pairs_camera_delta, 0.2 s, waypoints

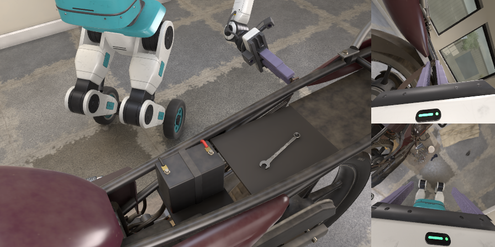R -423 -389 840, 5 69 72, -95 -19 25, 128. L 275 -125 921, 45 63 -63, -39 -50 -77, 17. Camera 1354, -5 -69 -72

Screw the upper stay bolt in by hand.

L: position x=+0 y=+0 z=+1 rotation rx=-12.7 ry=-17.2 rz=+17.4
